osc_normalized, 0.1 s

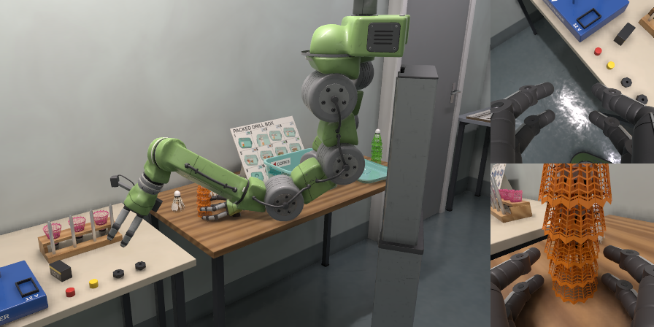R 633 -259 30, 95 24 -19, 25 -97 0, 71, tips 18 -44 146, 18 44 146, -18 43 146, -18 -44 146. L 562 396 253, 50 17 -85, 33 -94 0, 42, tips 19 29 146, 18 -29 147, -18 -29 146, -18 29 147. Base. Camera -96 1257 791, 33 -89 -32, -94 -34 -1

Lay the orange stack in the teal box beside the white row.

[0.000, 0.000, 0.000, 0.000, 0.000, 0.000, -0.07, 0.000, 0.019, 0.000, 0.000, -0.020, 0.000, 0.000, -0.019, 0.000, 0.000, 0.019, 0.000, 0.000, 0.000, 0.000, 0.000, 0.000, 0.000, 0.33, 0.000, 0.000, 0.000, 0.000, 0.000, 0.000, 0.000, 0.000, 0.000, 0.000, 0.000, 0.000, 0.000, 0.000, 0.000]
